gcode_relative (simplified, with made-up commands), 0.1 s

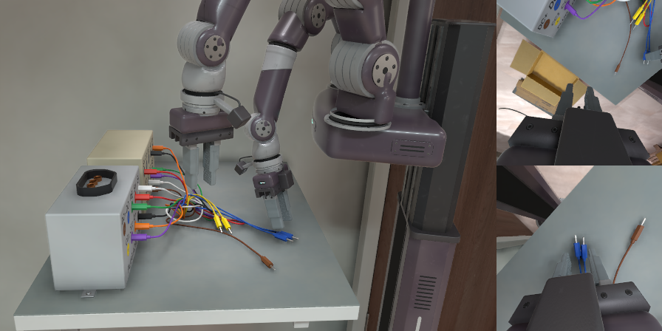R 202 136 47, -29 9 -95, 32 95 -1, 36. L 326 393 237, 3 -4 -100, -72 -69 1, 25. Base. Camera 131 1083 524, 15 -93 -34, -98 -17 4

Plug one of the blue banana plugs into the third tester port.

T1 G91 G1 X-5.9 Y1.3 Z-0.2 A0.0 B0.0 C-0.3 S32.9
